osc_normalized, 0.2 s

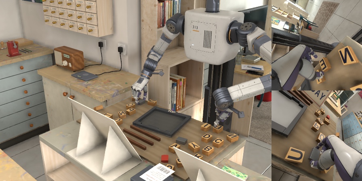R 365 -246 31, 0 0 -100, 100 0 0, 26, tips 15 18 125, 15 75 126, 6 43 74, -10 40 66, -21 39 60. L 340 262 65, 0 -38 -93, 100 0 -1, 33, tips 15 -14 124, 15 -80 125, 6 -44 74, -10 -40 66, -21 -40 60. Base. Camera 1596 930 825, -65 -65 -39, -70 72 -2

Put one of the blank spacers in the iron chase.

[-0.001, 0.000, 0.059, 0.000, 0.000, 0.000, 0.80, 0.003, 0.070, -0.018, 0.006, -0.067, -0.018, 0.000, 0.000, -0.009, 0.003, 0.002, -0.015, -0.001, 0.000, -0.009, 0.000, 0.000, 0.000, 0.000, 0.000, 0.000, 0.30, 0.000, 0.000, 0.000, 0.000, 0.000, 0.000, 0.000, 0.000, 0.000, 0.000, 0.000, 0.000, 0.000, 0.000, 0.000, 0.000, 0.000, 0.000]
